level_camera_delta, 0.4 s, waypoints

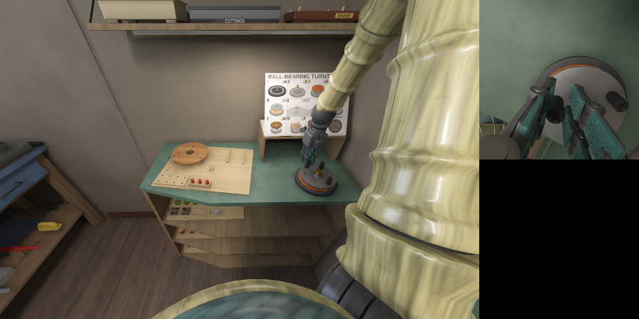R 321 493 610, -1 100 0, 99 1 17, 20. Camera 613, 0 63 78, 100 0 0

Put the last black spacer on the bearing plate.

R503503500500500500480
